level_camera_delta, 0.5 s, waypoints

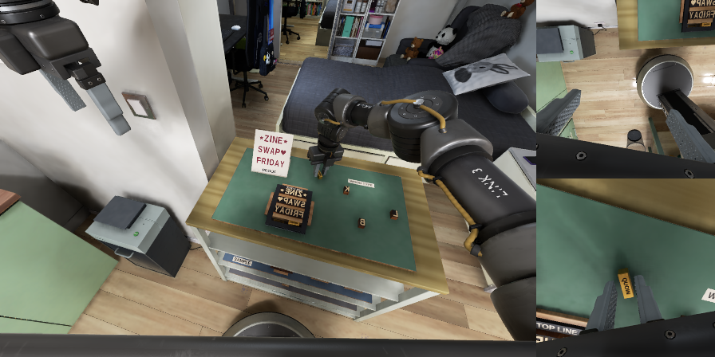R 196 601 530, -1 100 0, 98 1 22, 24. L -266 186 286, 0 100 0, 85 0 -53, 110. Camera 635, 0 77 64, 100 0 0

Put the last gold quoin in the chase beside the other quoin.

R500500500500500500476 L500500500500500500500
